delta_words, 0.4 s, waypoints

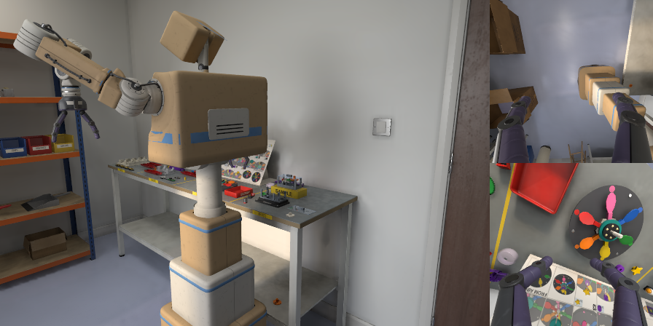R -42 373 1838, -3 99 12, -95 -7 31, 59, tips 0 -38 146, 0 38 146. L -623 120 1163, 0 100 0, 70 0 72, 126, tips 0 75 146, 0 -74 147. Base. Camera 501, 0 19 98, 100 1 0

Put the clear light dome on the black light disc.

R right 163 up 20 away 1 tipaway 5 ccw 23 tipright 8 open 1t500500500i500500500 L right 0 tipaway 0 B500500500
